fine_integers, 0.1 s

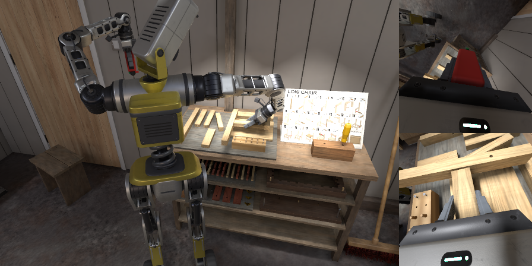R 361 -484 844, 31 70 -65, 91 -41 0, 45. L 479 116 1226, 0 -2 -100, 100 1 0, 42. Base. Camera -902 -38 1620, 84 -11 -53, -16 -99 -4
36065,-48394,84421,-20969,-13561,-9744,4468,47936,11565,122552,21982,22292,-275,4177,0,0,0

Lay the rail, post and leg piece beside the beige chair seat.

35973,-48375,84324,-20952,-13545,-9771,3487,47881,11591,122676,21979,22287,-269,3175,0,0,3
